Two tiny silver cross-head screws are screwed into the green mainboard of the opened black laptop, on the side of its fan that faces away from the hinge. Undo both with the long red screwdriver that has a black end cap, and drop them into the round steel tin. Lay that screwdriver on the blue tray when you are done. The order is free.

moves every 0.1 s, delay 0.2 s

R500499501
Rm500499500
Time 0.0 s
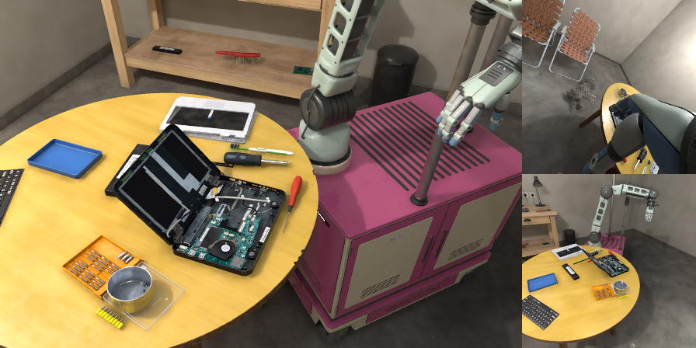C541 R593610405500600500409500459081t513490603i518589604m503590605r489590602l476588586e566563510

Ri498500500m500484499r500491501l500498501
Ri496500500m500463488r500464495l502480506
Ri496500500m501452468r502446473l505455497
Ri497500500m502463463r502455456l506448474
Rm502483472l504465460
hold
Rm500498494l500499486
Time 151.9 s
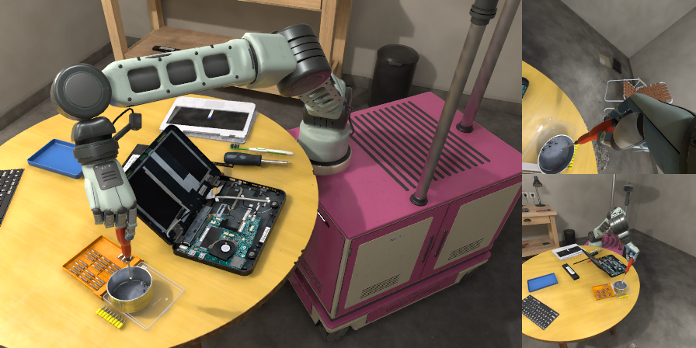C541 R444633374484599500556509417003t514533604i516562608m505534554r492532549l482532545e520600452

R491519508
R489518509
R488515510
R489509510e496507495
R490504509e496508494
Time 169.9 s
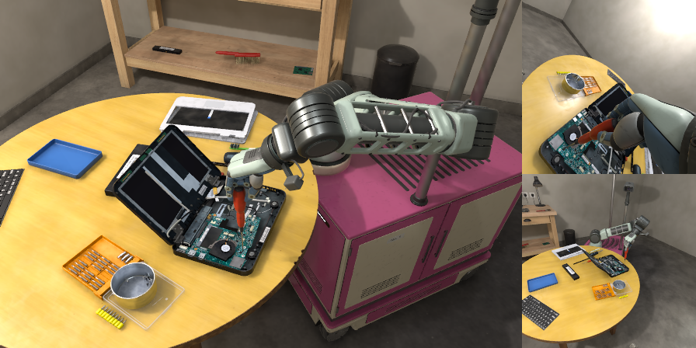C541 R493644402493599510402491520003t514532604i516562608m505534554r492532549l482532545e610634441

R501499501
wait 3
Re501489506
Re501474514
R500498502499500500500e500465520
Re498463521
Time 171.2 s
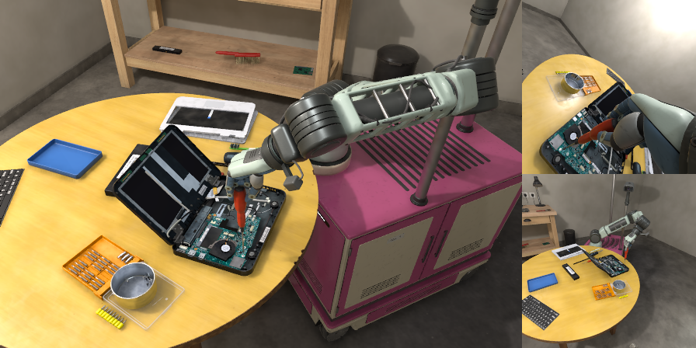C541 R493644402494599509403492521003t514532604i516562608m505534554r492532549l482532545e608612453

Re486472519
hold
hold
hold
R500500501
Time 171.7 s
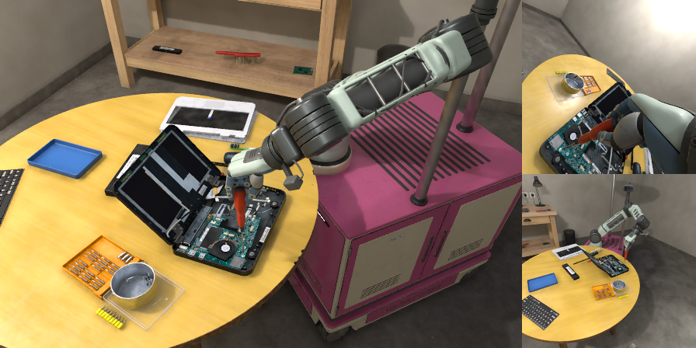C541 R493644402494599509403492521003t514532604i516562608m505534554r492532549l482532545e602598463

R499501501e498498501
R499502501
R499502501
R500503501
hold
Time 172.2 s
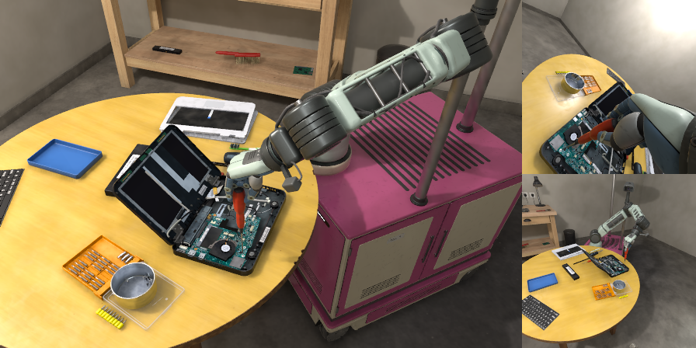C541 R493645402494599509403492521003t514532604i516562608m505534554r492532549l482532545e602598463

R501500501
hold
R500499501
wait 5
R501500501
hold
R500500501
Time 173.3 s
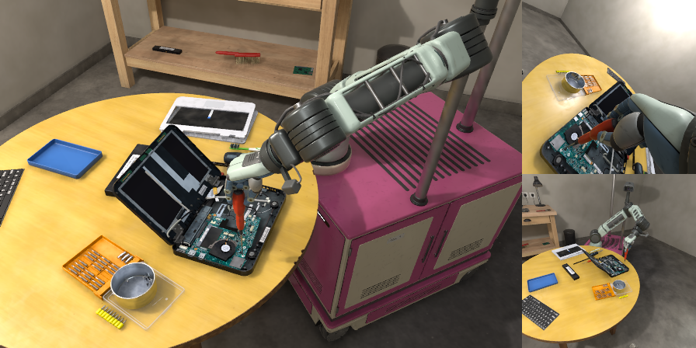C541 R493646402494599509403492521003t514532604i516562608m505534554r492532549l482532545e602598462

hold
hold
R501500501
hold
hold
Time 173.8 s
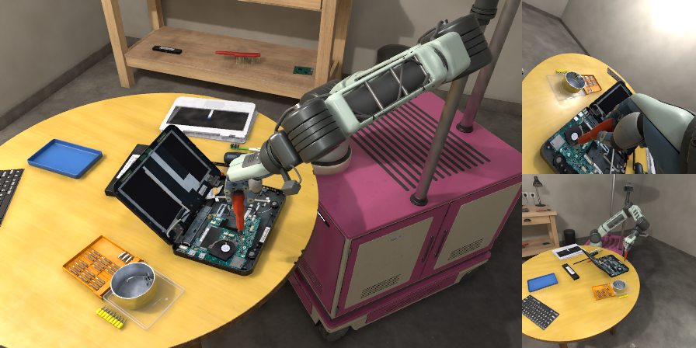C541 R493646402494599509403492521003t514532604i516562608m505534554r492532549l482532545e602598462

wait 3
R500500501500498500500
R500500501500495500500
R501500502500490500500
R501500502500483500500
R501500503500476500500
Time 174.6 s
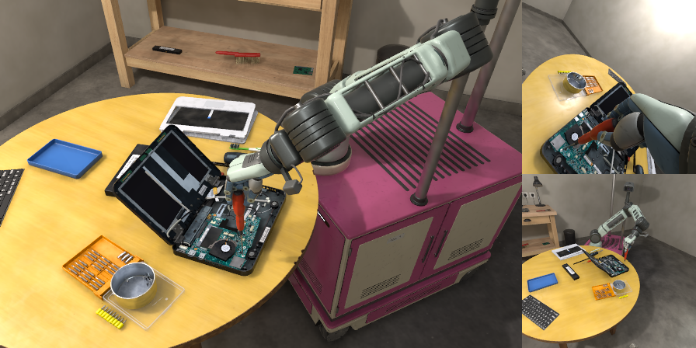C541 R493646402493599509402492518003t514533604i516562608m505534554r492532549l482532545e602597463

R500500503500473500500
R500500502500482500500e482470532
R501500501499493500500e480477523
R501499501499489500500
R500500502500478500500e472472535
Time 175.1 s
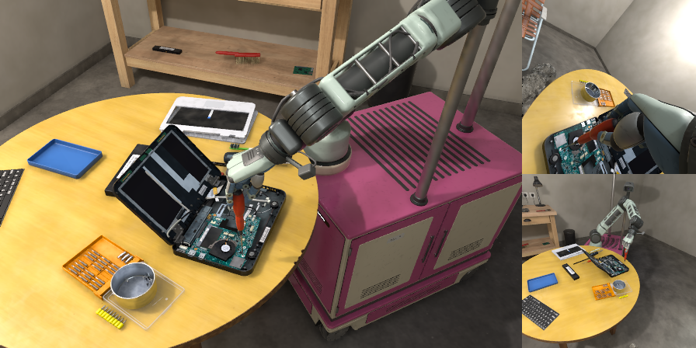C541 R492647402490599507402492482003t514533604i516562608m505534554r492532549l482532545e597584478

R500500503500472500500
R500500503500470499500
R500500503500469500500
R499500503499469500500
R499501502500469499500
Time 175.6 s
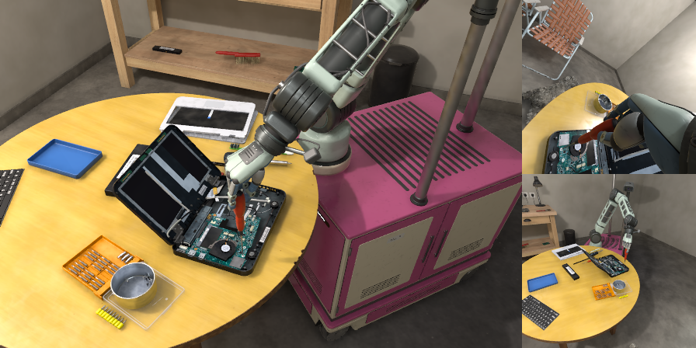C541 R492647403489599503416492446003t514533604i516562608m505534554r492532549l482532545e580570496

R500500502500469499500
R503500501500469500500m499499500
R499500503500470500500
R497500503500470500500
R498500502499469500500
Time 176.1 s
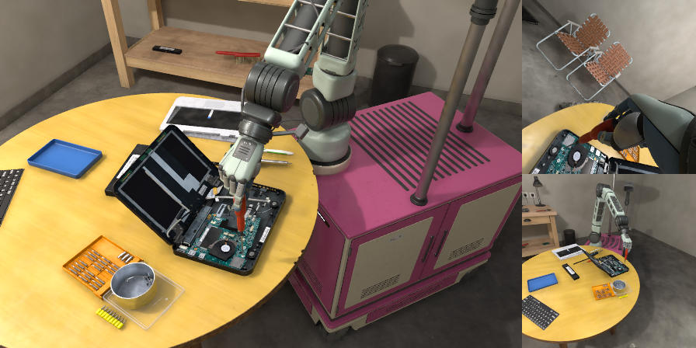C541 R492647403490599496459492409003t514533604i516562608m505534554r492532549l482532545e553562513

R499501500499469499500
R498501499500469499500m501500500
R499500499500469500500
R499501500500468500500
R498501500500469499500e487508472
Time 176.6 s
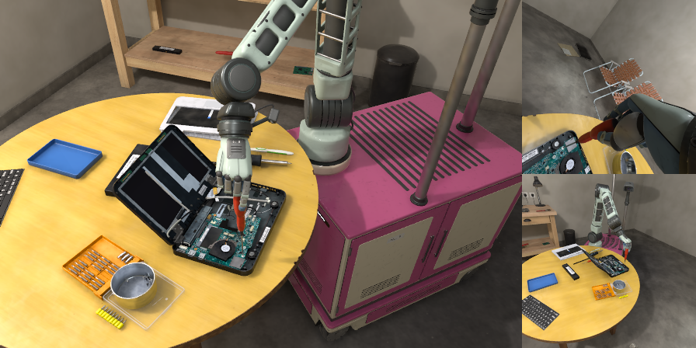C541 R491647404493599491514492401002t514533604i516562608m504533554r492532549l482532545e547563509

R498501499500469499500
R499501499500470500500
R500501498501469500500
R499501498501470500500
R499501499500473499500
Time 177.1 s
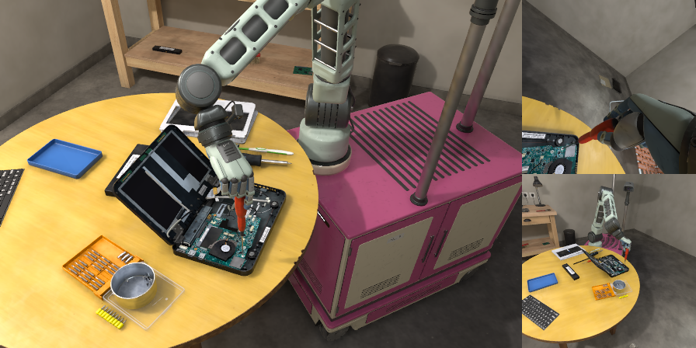C541 R490647403499599488561491421002t514533604i516562608m505533554r492532549l482532545e541567495

R500501499500478499500
R500501499501485500500
R501501500501492500500
R500500501500497500500
R500500500500499500500
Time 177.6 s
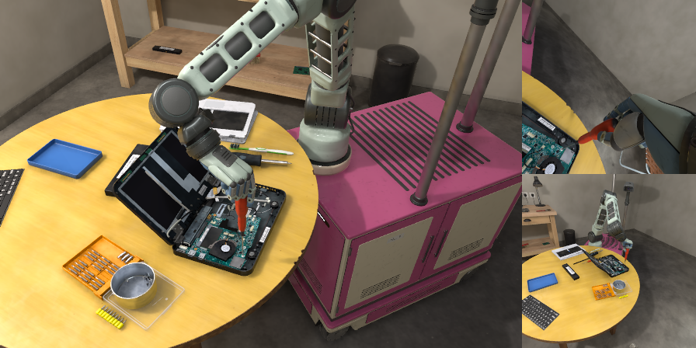C541 R490647402504599489591492460002t514533604i516562608m505533554r492532549l482532545e536573483

hold
hold
hold
R500498501
R500495501e504501497
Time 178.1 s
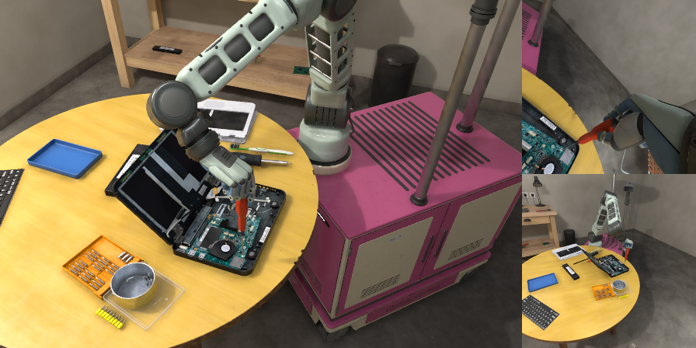C541 R490647402505599489592491463002t514533604i516562608m505533554r492532549l482532545e536573482

R501493501e506501496
R502492500500501500500e506500497
R500493501500507500500e509498500
R501496502500516500500e515495506
R502498503500531500500e520488522
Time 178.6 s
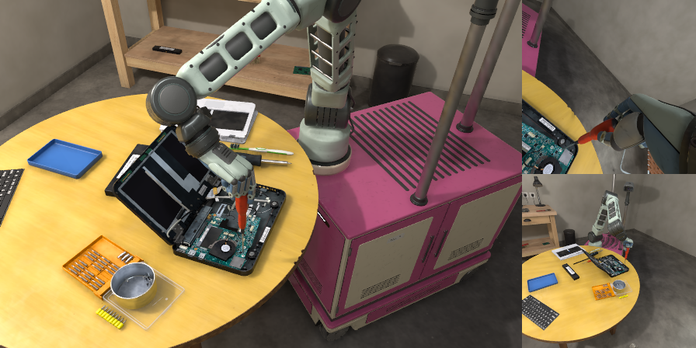C541 R490645402505599490592491462003t514532604i516562608m505533554r492532549l482532545e538573481

R502498503500543500500e522481539
R502497504500549500500e521480549
R503498504500549500500e518482551
R504498503500546500500e514486547
R504498502500541501500e509490539
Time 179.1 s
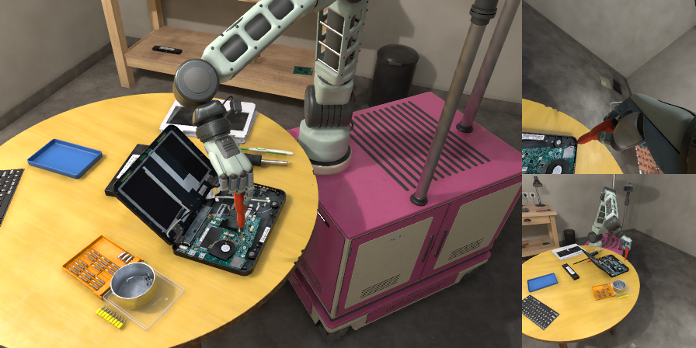C541 R490644403499599489554492416002t514532604i516562608m505533554r492532549l482532545e548567495

R503498501500536501500
R503498500499531501500
R503499499499526501500
R502499499500524500500
R502499499500525500500e524502492
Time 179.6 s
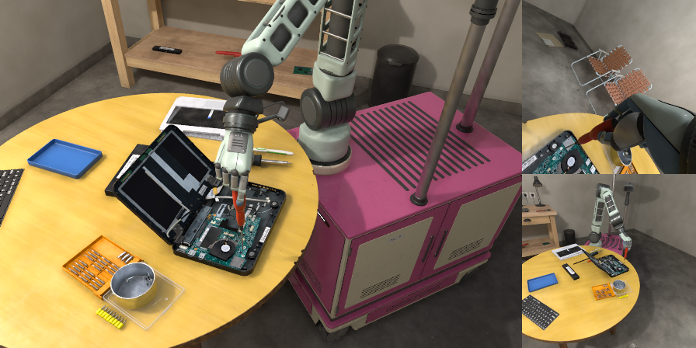C541 R491644404492599493484492402002t514532604i516562608m505533554r492532549l482532545e553562513

R503499499500529500500e541507480
R503499499500533500500e558514467
R504498498500537501500e567523457
R503499499500542500500e564531450
R503500498500548500500e556538444
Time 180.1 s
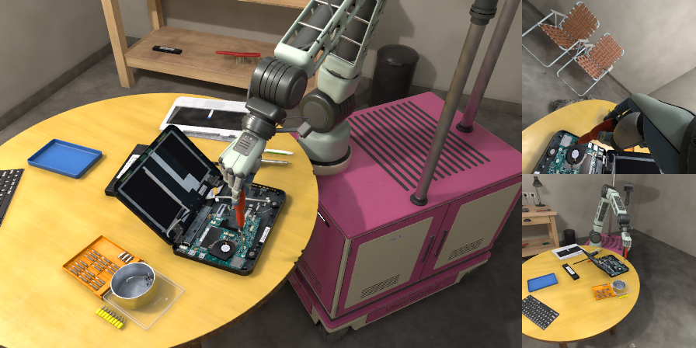C541 R492644403489599498438492422002t514532604i516562608m505533554r492532549l482532545e571565505

R502500497500551501500e537539444
R501500497500550501500e525541442
R500500498500545500500e515542444
R501501498500539500500e506539449
R501501498500530500500
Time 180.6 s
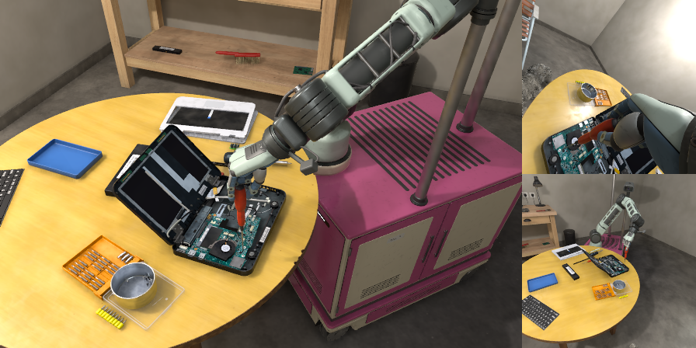C541 R493643403490599507401490497002t514532604i516562608m505533554r492532549l482532545e596584478

R500500499500520500500
R500499500500511500500
R500498501500505499500
R500499501500502499500
R500499501
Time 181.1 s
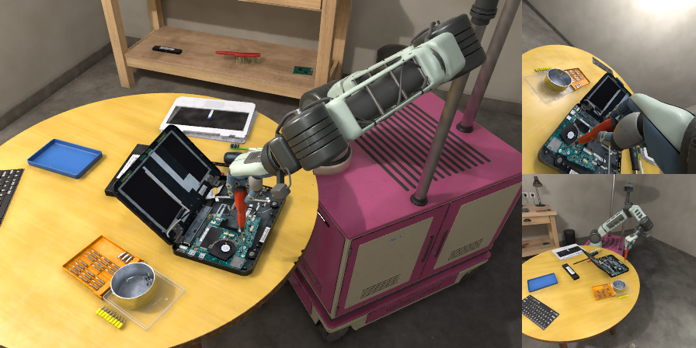C541 R494644401494599510411490545002t514532604i516562608m505533554r492532549l482532545e597598460

hold
hold
hold
Re498496503
Re489485510
Re481476517
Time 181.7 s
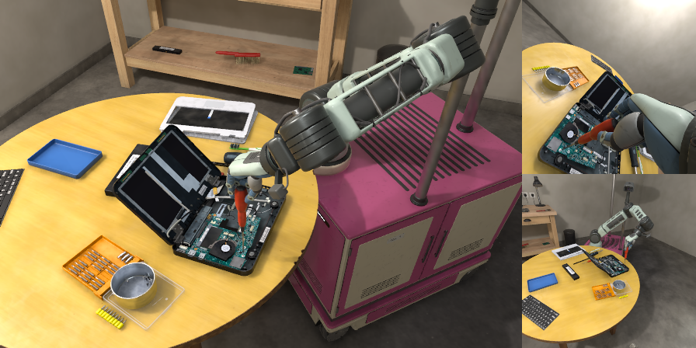C541 R494644401495599510412491546002t514532604i516562608m505533554r492532549l482532545e597598459

Re477474519
Re475475519
Re473477518
Re472479518
Re472481516
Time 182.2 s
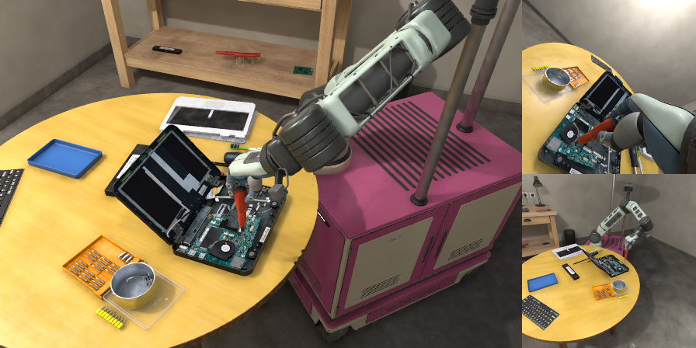C541 R493644401495599511412491546002t514532604i516562608m505533554r492532549l482532545e587587467

Re473484515
Re477488512
R501498501
hold
hold
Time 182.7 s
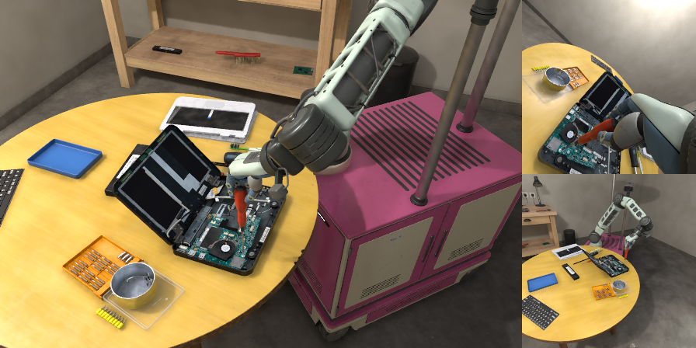C541 R493644401495599511412491546002t514532604i516562608m505533554r492532549l482532545e573578475

hold
R500500501
R499502501e504503497
R499503502e507504495
R500503501e508504495
R500502501
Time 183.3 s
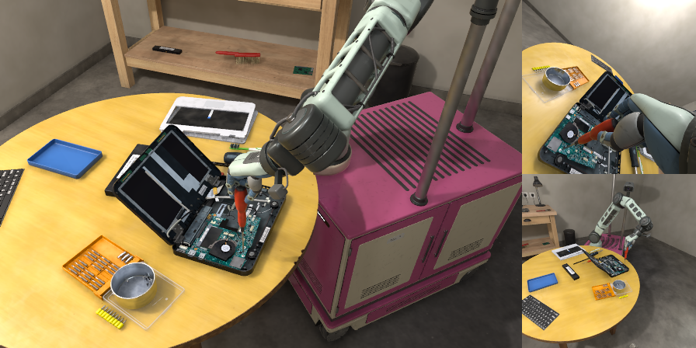C541 R493644402495599510412491546002t514532604i516562608m505533554r492532549l482532545e573578475

R501502501
hold
hold
hold
hold
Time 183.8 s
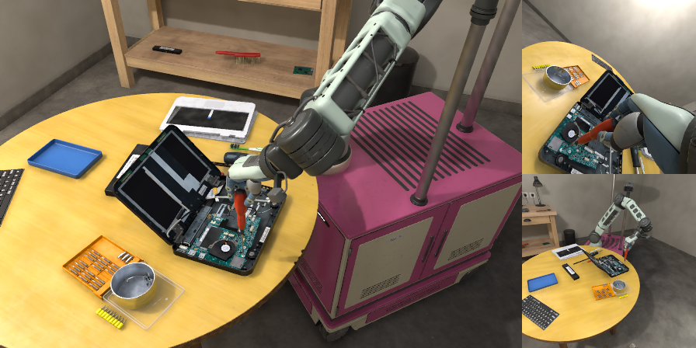C541 R493646402495599511412491546002t514532604i516562608m505533554r492532549l482532545e575579473

R500499501
hold
hold
R501500500
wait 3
R500500501
hold
hold
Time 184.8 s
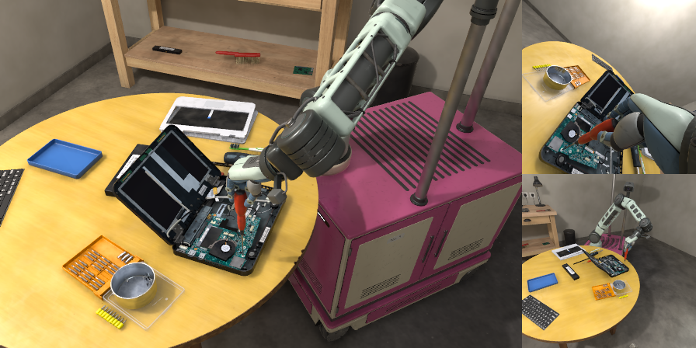C541 R493646401495599511412491546002t514532604i516562608m505533554r492532549l482532545e575579473

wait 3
R501500501500499500500
R501500502500496500500
R501500502500491500500
R501500502500485500500
R501500502500479500500
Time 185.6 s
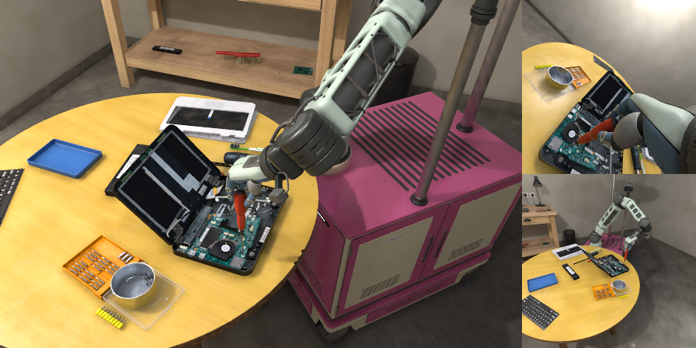C541 R493647402494599511410490542002t514533604i516562608m505533554r492532549l482532545e575579474

R501500503499475500500
R500500503499474500500
R500500503500473500500
R500500503500473500500
R500500503499473500500
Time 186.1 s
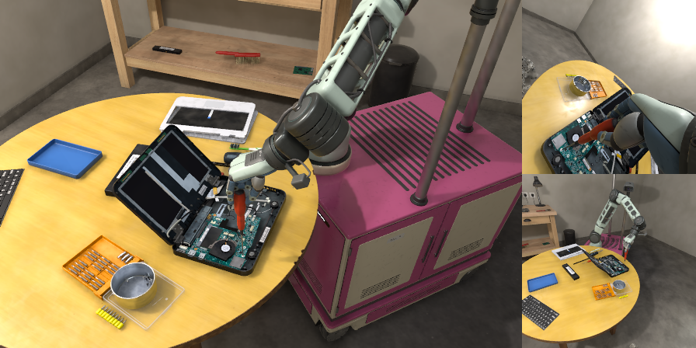C541 R493647402491599507400491502002t514533604i516562608m505533554r492532549l482532545e573572487

R500500503499473500500
R500500503500473500500
R500500502500472500500
R499500502500473500500
R499500503500473500500
